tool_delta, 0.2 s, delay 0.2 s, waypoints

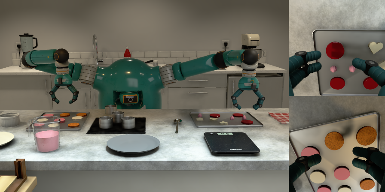R -404 374 1641, 0 100 0, 99 0 -14, 54, tips 0 -36 134, 12 35 134, -12 35 134. L 462 373 1479, 0 100 0, -100 0 4, 53, tips 0 36 134, 12 -35 135, -12 -35 135. Base. Camera 448, 0 21 98, 100 1 0

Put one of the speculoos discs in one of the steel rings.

R505495521499500499499t500499500i500500500m500500500 L500500503500500500501t500500499i500500500m500500500 B499500500
